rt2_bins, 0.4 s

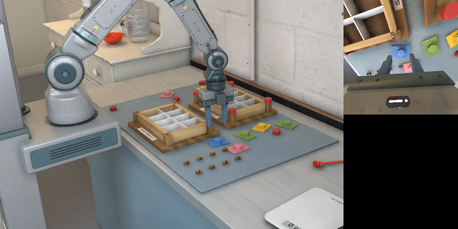R 507 -160 87, 0 1 -100, 98 -19 0, 46. Base. Camera -344 -1344 742, 46 80 -39, 86 -52 -5

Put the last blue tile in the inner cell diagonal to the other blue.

0 129 123 113 127 127 126 148 128 128 128
